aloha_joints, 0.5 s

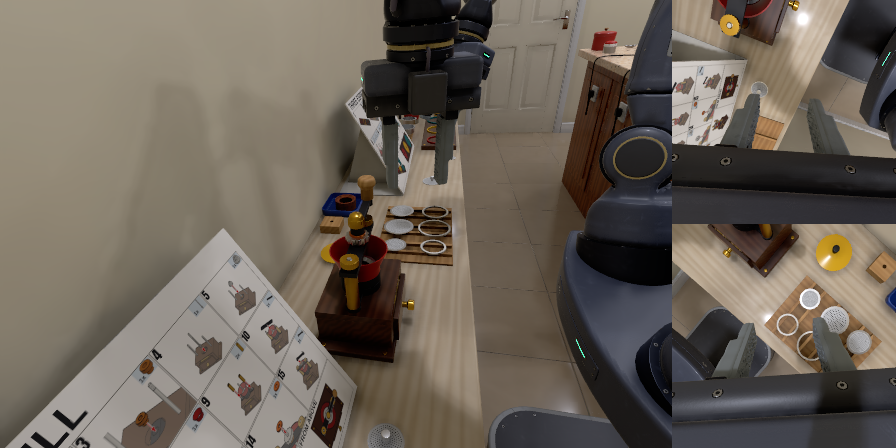R joints 25 -6 32 103 1 65 -42, 403 -184 1098, 29 32 -90, 72 -69 -2, 52. L joints -16 16 14 82 -21 92 -43, 421 127 1114, 1 0 -100, -96 -28 -1, 44. Torso joints 459. Base. Camera 394 531 1285, 26 -83 -50, -96 -25 -9
[-0.287, 0.283, 0.242, 1.433, -0.375, 1.604, -0.743, 0.40, 0.432, -0.098, 0.551, 1.804, 0.012, 1.127, -0.733, 0.48, 0.459, 0.000, 0.000, 0.000]

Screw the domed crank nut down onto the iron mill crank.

[-0.274, 0.147, 0.198, 1.538, -0.341, 1.619, -0.508, 0.40, 0.436, -0.129, 0.549, 1.799, -0.025, 1.176, -0.688, 0.48, 0.459, 0.000, 0.000, 0.000]
